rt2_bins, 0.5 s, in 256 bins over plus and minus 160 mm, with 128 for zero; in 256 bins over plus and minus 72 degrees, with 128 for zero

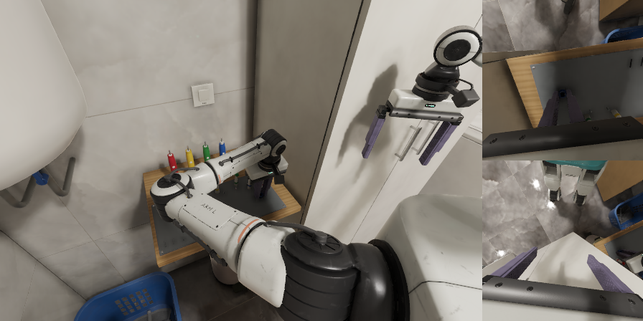R 440 7 270, 0 0 -100, 0 100 0, 128. L 472 348 15, 14 10 -98, -59 81 0, 20. Base. Camera -83 301 631, 75 16 -64, 21 -98 0

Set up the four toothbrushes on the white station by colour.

0 128 128 128 128 128 128 0 131 139 176 128 128 128 231 128 128 128
